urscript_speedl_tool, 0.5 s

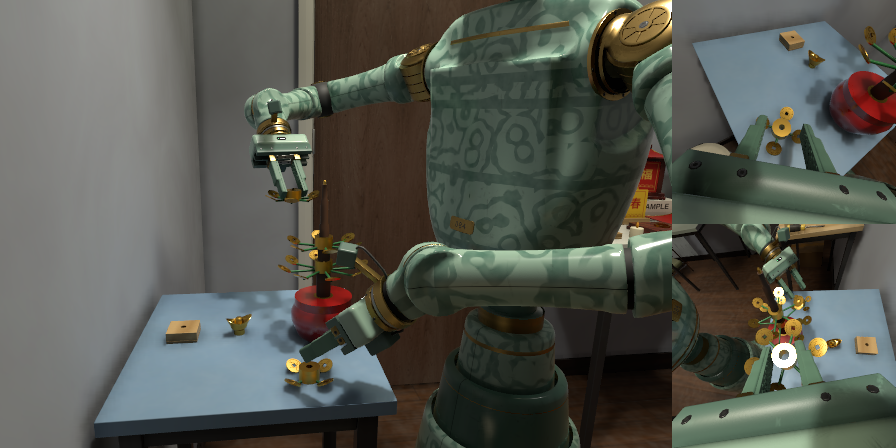R -78 145 891, 32 69 -65, -90 1 -43, 30. L -15 323 623, -66 64 41, 53 1 85, 45. Base. Camera 383, 0 23 97, 100 -2 0

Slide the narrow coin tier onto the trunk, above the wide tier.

speedl(in_tool([0.171, 0.017, -0.003, 0.28, 0.00, -0.26]), a=5) # right
rq_move(197) # right
speedl(in_tool([0.000, 0.000, 0.000, 0.00, 0.00, 0.00]), a=5) # left
rq_move(150) # left
set_base([0.000, 0.000, 0.000])
